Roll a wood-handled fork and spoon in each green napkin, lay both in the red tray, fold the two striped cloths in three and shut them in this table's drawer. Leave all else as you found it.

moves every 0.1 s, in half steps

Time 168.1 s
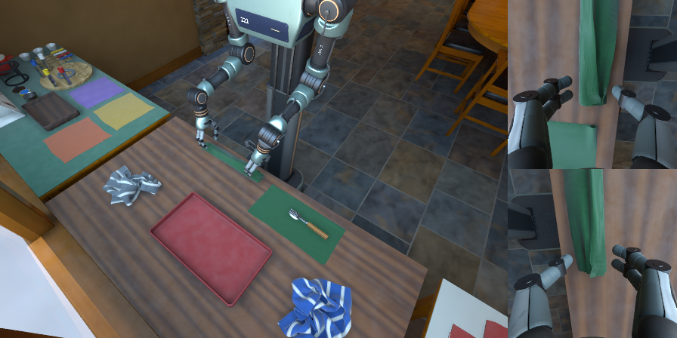C551 R449723470514597482437495422060t500461645i512538647m488538647e489648541 L503723428477597511562506578059t500539645i512462646m488462646e564648483

R500508503 L501508502
R502512503 L501510502
R502514503 L502514503
R501516502 L501516502
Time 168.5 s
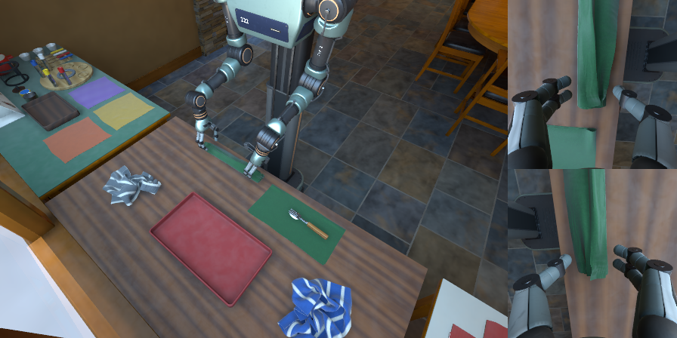C551 R449725470516597484438497422062t500460645i512539647m488539647e487649540 L503725428478597513562503578061t500539645i512462646m488462646e563649481

R501518502 L502518499
R500520500 L500518500
R500520500 L501520502
R500520500 L501522502
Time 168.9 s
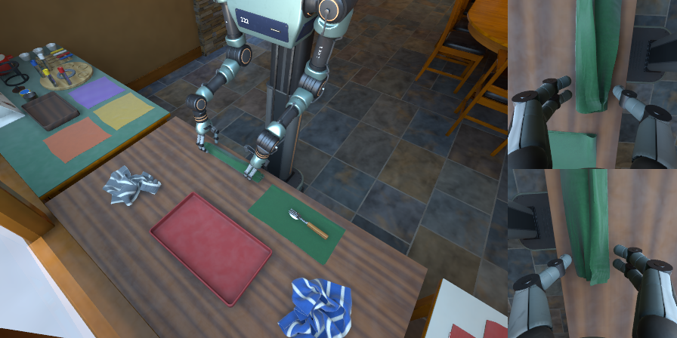C551 R449730470516597484438497422062t500460645i512539647m488539647e486649540 L503730428478597513562503578061t500539645i512462646m488462646e563649480

R501520502 L501520502
R501512502 L501512502
hold
hold
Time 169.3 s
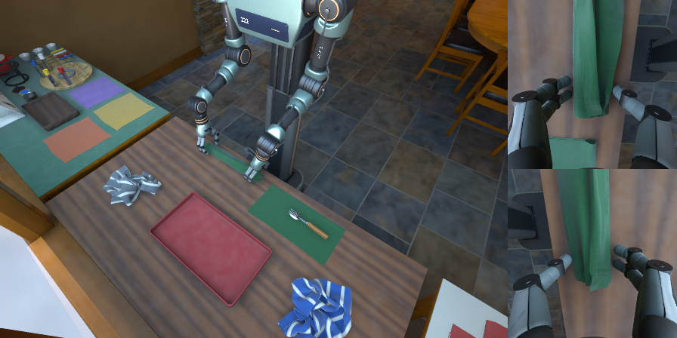C551 R449733470515597483438497422061t500460645i512539647m488539647e485649540 L503733428478597513562504578061t500539645i512462646m488462646e563649479

hold
hold
R501500502
hold
Rm500501500 Lm500499500
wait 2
Rt500503500i500498500m500498500 Lt500497500i500502500m500502500
Rt500508499i500494499m500494499 Lt500493500i500505500m500505500
Rt500516497i500488498m500488498 Lt500486498i500510499m500511499
R500500500498500501500t500523495i500482497m500481497 L501500502498500501500t500485497i500512498m500513498
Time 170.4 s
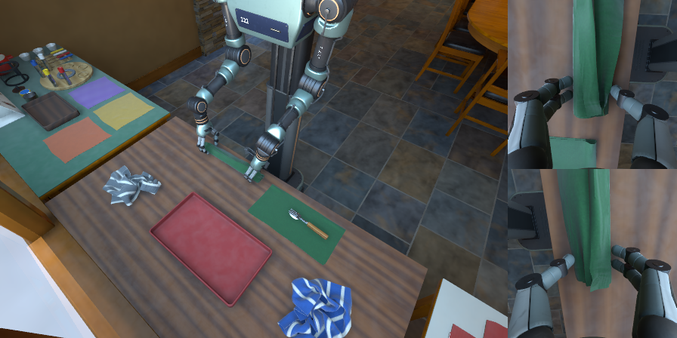C551 R449733470515597483438497422049t500467644i512533646m488534646e485649540 L503733428478597513562504578051t500533645i512466646m488465646e563649479

Ri500485498m500484498 Lt500487497i500512498m500512498
Rt500509498i500491499m500491499 L501498502t500494500i500507500m500507500
Rt500498501i500499500m500499500 L500498500t500499501m500503501
Rt500491504i500505502m500506502
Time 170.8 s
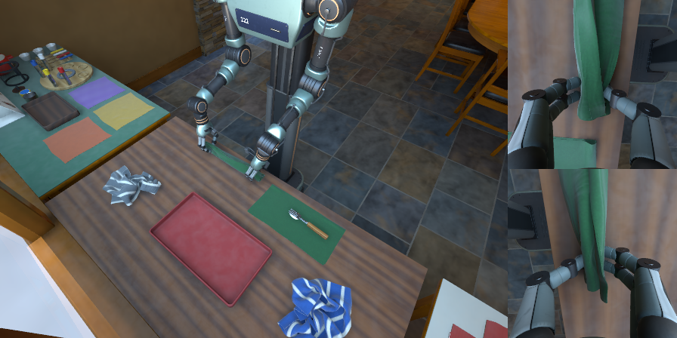C551 R449733470515597483438496422020t500483641i512520644m488520644e485649540 L503733428478597512562504578029t500522643i512476645m488476645e563649479

Rt500487504i500509502m500509502 L500498500498500501500t500503501i500499501m500499501
R500500500498500501500t500491503i500506502m500506502 Lt500504502i500498501m500498501
Lt500505502i500496501m500497501
Rt500498501m500502501 Lt500503501i500499500m500499500
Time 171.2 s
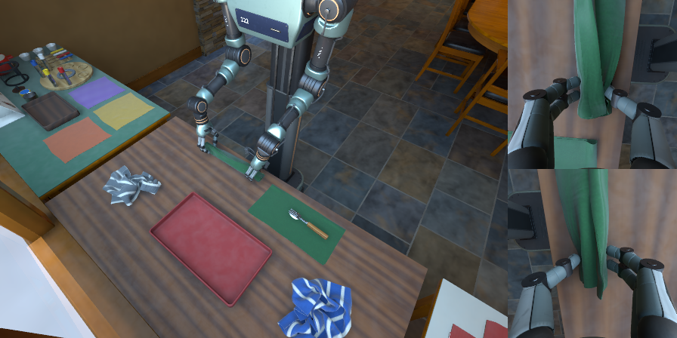C551 R449733470514597482438495422037t500473645i512528646m488528646e485649540 L503733428477597512562505578034t500525645i512474646m488474646e563649479

Rt500505499i500496499m500496499
Rt500512497i500490498m500490498 L500500500498500501500t500499500i500503500m500503500
R501500502498500501500t500520493i500485496m500484496 Lt500494499i500504499m500504499
Rt500518493i500485496m500485496 Lt500487496i500509498m500509498
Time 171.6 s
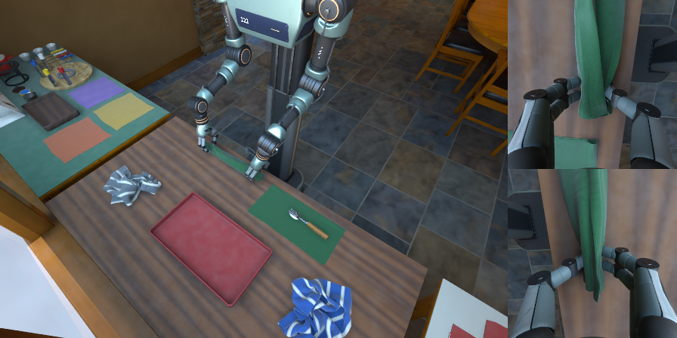C551 R449733470514597482438494422013t500487641i512517644m488517644e486649540 L503733428477597511562506578029t500523645i512477646m488477646e563649479

Rt500512497m500489498 Lt500480493i500515496m500515496
Rt500500502i500497501m500497501 L501500502498500501500t500481493i500515496m500515496
R500500500t500494505i500503503m500503503 Li500513496m500514496
R500500500498500501500m500502502 L501504502t500487495i500512496m500513496
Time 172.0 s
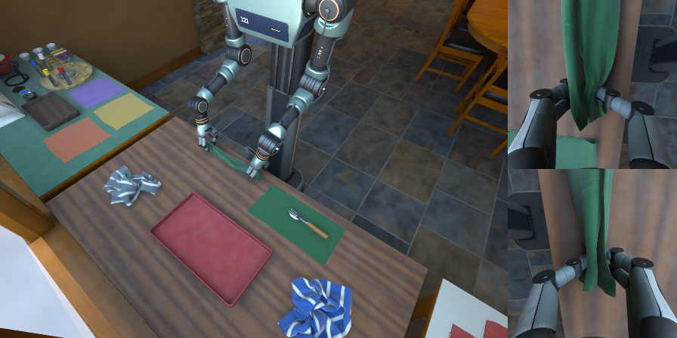C551 R449733470514597482438494422008t500489642i512514645m488513645e486649540 L503732428476597511562507578010t500512642i512486644m488484644e564649480

L500504500497500500500
Rt500499501i500500501 Lt500488496
Ri500499500 Lt500487495i500508498m500512496
Rt500502500i500497500m500499500 Lt500486494m500513496
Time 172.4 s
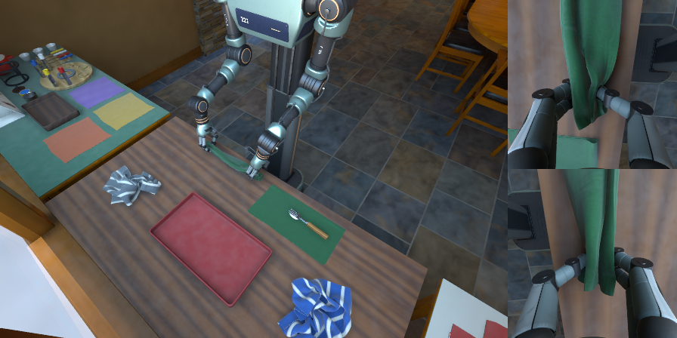C551 R449733470513597481438493422010t500487644i512515646m488514645e486649540 L503732428476597510562507578009t500512642i512489643m488484645e564649480

R500500500498500501500t500506498i500495498m500496499 Li500508498
Rt500507497i500494498m500495498 L501506502498500501500
Rt500507497i500494498m500494498 Lt500485494i500509497m500514496
Rt500506498i500494499m500494499
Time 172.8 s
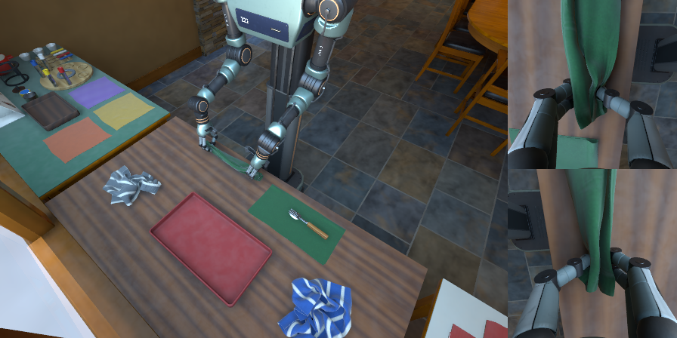C551 R449733470513597480438492422004t500491642i512511645m488512644e486649541 L503732428476597509562508578008t500512643i512489644m488485645e564649481

Rt500503499i500497499m500497499 Lm500514495
Ri500497499m500496499 L503508500t500484493i500509497m500515495
R502500499498500501500t500504499i500496499m500496499 L503508500500500500500i500510496
hold
